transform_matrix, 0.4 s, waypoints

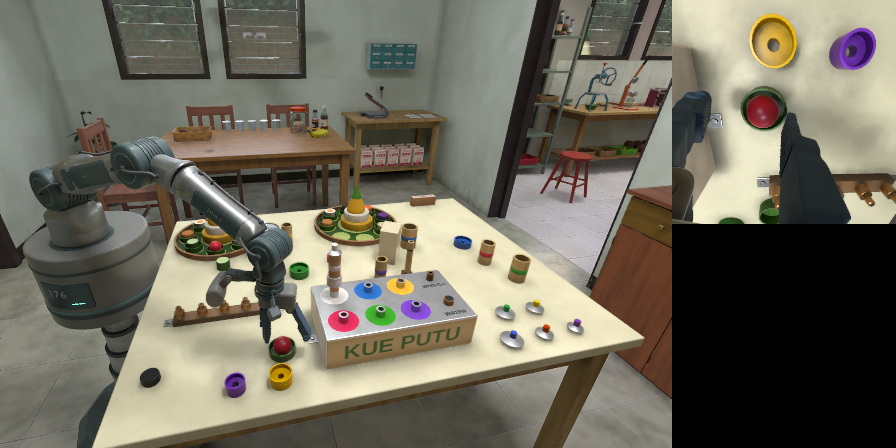R 344 656 58, 0 -7 -100, 3 -100 7, 81. Base. Camera 988 827 694, -89 -2 -45, -3 100 1
matrix: 1.000 0.026 0.001 0.344 0.026 -0.997 -0.071 0.656 -0.001 0.071 -0.998 0.058; gripper: 0.081
base: 0.000 0.000 0.000

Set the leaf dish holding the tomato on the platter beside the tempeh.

matrix: 1.000 0.025 0.003 0.343 0.026 -0.995 -0.101 0.645 0.001 0.101 -0.995 0.068; gripper: 0.082
